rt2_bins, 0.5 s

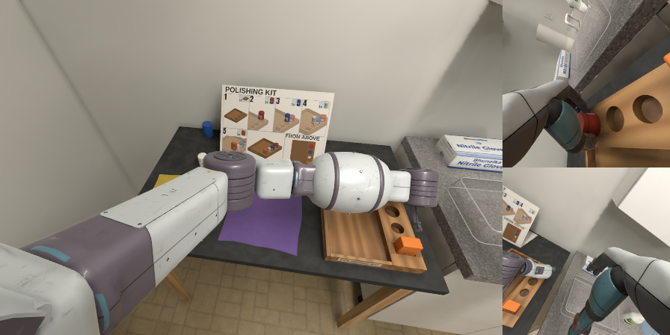R 552 -510 392, 0 0 -100, 100 0 0, 119, tips 21 -14 152, 30 130 154, 6 130 155. L 708 -331 66, 50 27 -82, -49 87 -1, 45, tips 22 -25 153, 30 -91 154, 6 -91 154. Base. Head 14 47. Camera 136 19 685, 66 16 -73, 24 -97 0

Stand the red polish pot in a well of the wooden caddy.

0 128 128 128 128 128 128 0 128 128 128 128 128 128 128 128 128 128 128 128 128 128 128 120 127 137 128 128 119 128 128 119 128 128 128 128 128 128
